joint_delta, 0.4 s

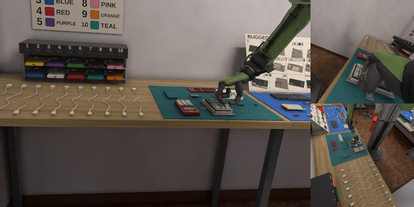R joints -58 63 81 36 59, 187 -440 29, 10 30 -95, 95 27 18, 4, tips 18 33 107, 19 59 108, 6 45 65, -10 42 58. Torso joints 789. Base. Camera 272 625 355, 16 -94 -31, -98 -19 7

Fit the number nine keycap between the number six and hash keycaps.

R503494499494489496t500504498i501495498m500500500r500499501 B500500500
